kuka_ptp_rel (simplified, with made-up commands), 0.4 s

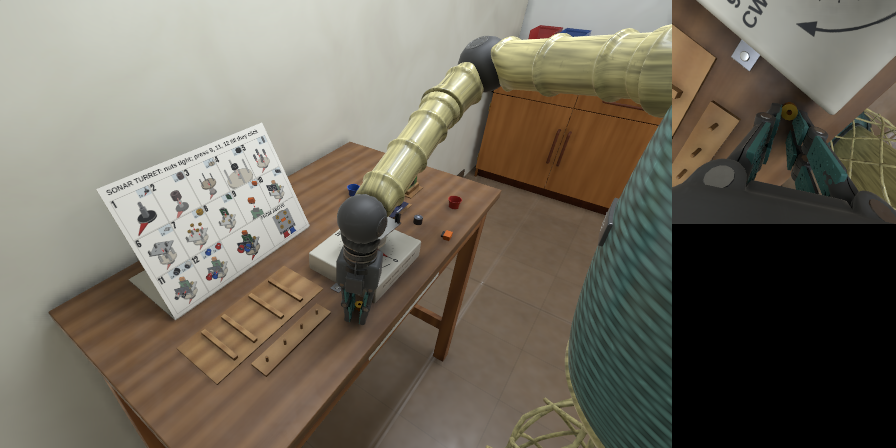R joints 78 36 68 121 66 71 161, 525 -47 21, 0 1 -100, -94 -35 0, 18. Torso joints 840. Base. Camera 238 427 648, 47 -65 -59, -81 -58 0

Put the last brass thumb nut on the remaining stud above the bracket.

PTP_REL {A1 1.10, A2 0.29, A3 0.46, A4 1.05, A5 1.11, A6 0.70, A7 0.19}
GRIP(0.0)
